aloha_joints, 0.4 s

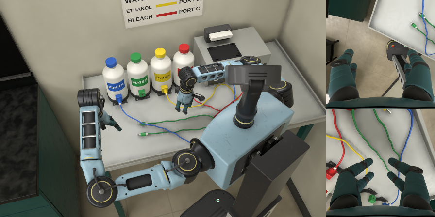R joints 65 30 -73 110 68 -99 -43, 418 -62 125, 4 2 -100, -45 89 0, 32, tips 18 -24 131, 19 24 131, -19 24 131, -19 -24 131. L joints 101 77 -77 108 -80 111 -57, 409 367 316, 0 0 -100, 0 -100 0, 112, tips 19 66 131, 19 -66 131, -19 -66 131, -19 66 131. Torso joints 771. Base. Camera -270 556 1325, 50 -35 -79, -62 -79 -4
[1.756, 1.342, -1.341, 1.885, -1.395, 1.946, -0.989, 1.00, 0.019, 0.066, 0.131, 0.019, -0.066, 0.131, -0.019, -0.066, 0.131, -0.019, 0.066, 0.131, 1.129, 0.525, -1.269, 1.915, 1.194, -1.725, -0.743, 0.28, 0.018, -0.024, 0.131, 0.019, 0.024, 0.131, -0.019, 0.024, 0.131, -0.019, -0.024, 0.131, 0.771, 0.000, 0.000, 0.000]

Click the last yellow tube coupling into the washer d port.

[1.757, 1.341, -1.341, 1.884, -1.395, 1.947, -0.989, 1.00, 0.019, 0.066, 0.131, 0.019, -0.066, 0.131, -0.019, -0.066, 0.131, -0.019, 0.066, 0.131, 1.113, 0.572, -1.400, 2.181, 1.198, -1.709, -1.088, 0.29, 0.018, -0.024, 0.131, 0.019, 0.024, 0.131, -0.019, 0.024, 0.131, -0.019, -0.024, 0.131, 0.770, 0.000, 0.000, 0.000]
